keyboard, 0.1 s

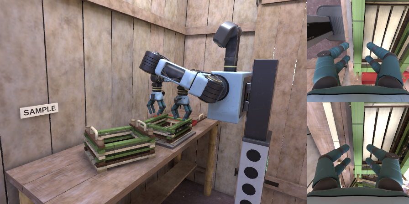R 28 297 1214, 0 100 0, 82 0 -57, 38, tips 19 -27 131, 19 27 131, -19 28 131, -19 -27 131. L 175 298 1112, 0 100 0, -83 0 56, 39, tips 19 27 131, 19 -28 131, -19 -28 131, -19 28 131. Base. Camera 437, 1 19 98, 100 -4 0

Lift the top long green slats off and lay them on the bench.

R> f5 s1 L> f9
